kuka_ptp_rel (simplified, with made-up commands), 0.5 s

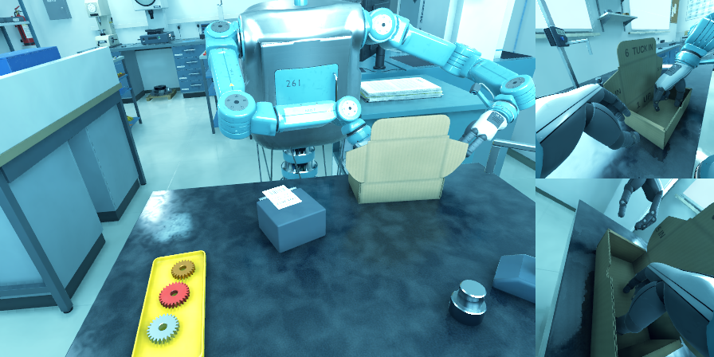R joints 72 4 -94 97 31 -64 56, 409 133 17, -1 0 -100, 69 73 0, 37, tips 14 10 124, 15 81 125, 7 44 73. L joints 20 67 -18 94 121 -61 -33, 438 313 92, -23 -54 -81, -80 58 -15, 34, tips 15 -23 125, 21 -71 126, 4 -72 125. Torso joints 245. Base. Camera 1129 -250 477, -87 9 -48, 15 99 -8

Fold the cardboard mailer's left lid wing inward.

R: GRIP(36.4)
L: PTP_REL {A1 2.21, A2 -0.64, A3 -0.87, A4 -4.77, A5 0.88, A6 5.53, A7 15.39}
L: GRIP(34.8)
